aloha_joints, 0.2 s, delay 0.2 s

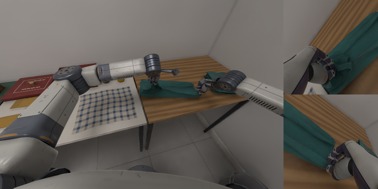R joints 76 69 -82 108 56 -57 48, 579 -342 60, 3 0 -100, 100 -1 3, 0, tips 16 43 121, 21 58 124, 4 58 124, -13 55 122, -27 57 109. L joints 84 15 -83 95 48 -81 68, 588 -49 113, 3 0 -100, -98 19 -3, 0, tips 16 -44 122, 21 -57 125, 4 -55 124, -12 -53 122, -28 -55 110. Torso joints 625. Base. Head 4 48. Camera 128 5 515, 67 5 -74, 7 -100 0
[1.459, 0.266, -1.440, 1.655, 0.841, -1.421, 1.194, 0.00, 0.016, -0.044, 0.122, 0.021, -0.057, 0.125, 0.004, -0.055, 0.124, -0.012, -0.053, 0.122, -0.028, -0.055, 0.110, 1.319, 1.212, -1.429, 1.877, 0.972, -1.002, 0.835, 0.00, 0.016, 0.043, 0.121, 0.021, 0.058, 0.124, 0.004, 0.058, 0.124, -0.013, 0.055, 0.122, -0.027, 0.057, 0.109, 0.625, 0.000, 0.000, 0.000, 0.069, 0.839]

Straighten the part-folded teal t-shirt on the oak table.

[1.432, 0.256, -1.464, 1.463, 0.874, -1.209, 0.984, 0.00, 0.017, -0.052, 0.119, 0.020, -0.050, 0.122, 0.005, -0.054, 0.123, -0.012, -0.053, 0.122, -0.028, -0.055, 0.110, 1.305, 1.163, -1.434, 1.799, 0.966, -0.973, 0.816, 0.00, 0.016, 0.050, 0.118, 0.021, 0.053, 0.123, 0.004, 0.057, 0.123, -0.013, 0.055, 0.122, -0.027, 0.058, 0.109, 0.625, 0.000, 0.000, 0.000, 0.069, 0.839]
